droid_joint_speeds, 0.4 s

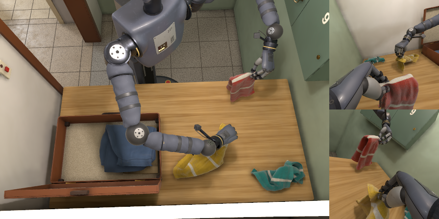R joints 72 30 -94 71 138 -39 -76, 584 -19 164, 3 35 -94, 12 93 35, 0, tips 19 37 124, 22 51 126, 5 48 126, -13 47 122, -28 49 109. L joints 72 79 -85 109 121 -37 -14, 479 256 264, -13 -47 -88, -86 50 -14, 3, tips 14 -33 124, 22 -50 126, 2 -53 128, -12 -44 120, -28 -49 109. Torso joints 797. Base. Camera 638 -463 1402, -27 23 -94, 68 73 -2

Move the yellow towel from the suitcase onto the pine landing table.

[-0.15, -0.33, -0.01, -0.30, -0.03, 0.10, -0.09, 1.00, 0.000, 0.000, 0.000, 0.000, 0.000, 0.000, 0.000, 0.000, 0.000, 0.000, 0.000, 0.000, 0.000, 0.000, 0.000, 0.00, 0.00, 0.00, 0.00, 0.00, 0.00, 0.00, 1.00, 0.000, 0.000, 0.000, 0.000, 0.000, 0.000, 0.000, 0.000, 0.000, 0.000, 0.000, 0.000, 0.000, 0.000, 0.000, 0.000, 0.000, 0.000, 0.000]
